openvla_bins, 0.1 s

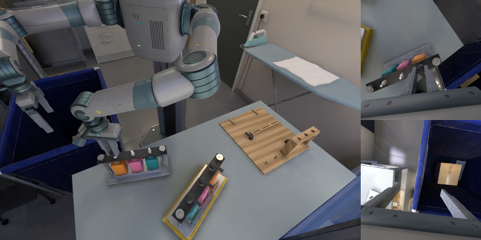R -604 -3 748, -1 67 74, -46 -66 59, 128. L -280 134 674, -2 67 74, -100 -8 5, 22. Base. Camera 789, 1 -67 -74

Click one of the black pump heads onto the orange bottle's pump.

128 128 128 128 128 128 255 127 128 128 128 128 128 25 128 128 128
